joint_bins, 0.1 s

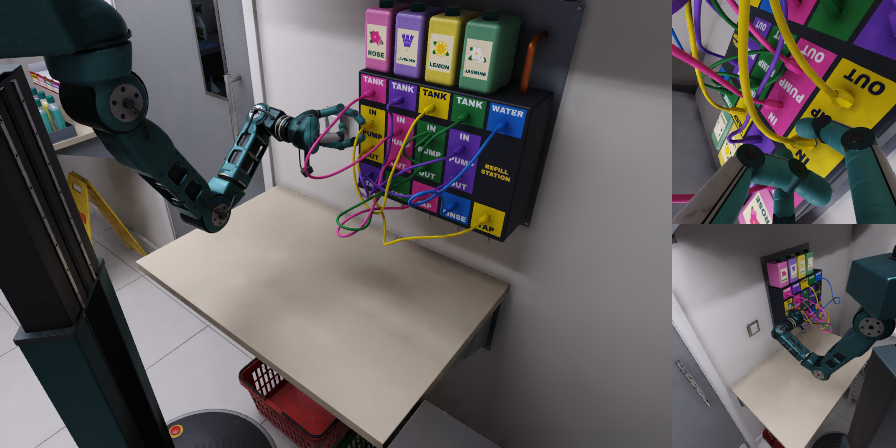R joints -49 21 106 -96 -99 -38, 544 174 1282, 98 -20 0, 20 98 0, 32, tips 0 29 106, 19 11 152, -19 11 152. Torso joints 823. Base. Camera 338 -815 1713, 12 82 -56, 99 -16 -2

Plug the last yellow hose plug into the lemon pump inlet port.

129 128 128 129 129 128 55 128 128 128 128 128 128 128 128 128 128 128 128 128
